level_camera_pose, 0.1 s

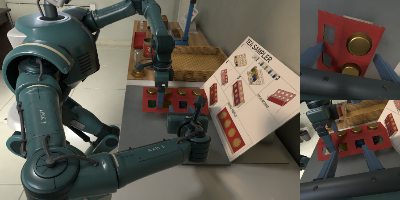R 123 412 516, -1 26 96, 100 0 1, 54. L 60 456 653, 1 100 -1, -1 1 100, 110. Base. Camera 519, 3 59 81, 100 -5 0
R531603379499526596600500501054 L515614413501600499499501600110 B500500500

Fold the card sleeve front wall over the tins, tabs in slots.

R531603379499526596600500502054 L515616414501600501499499600071
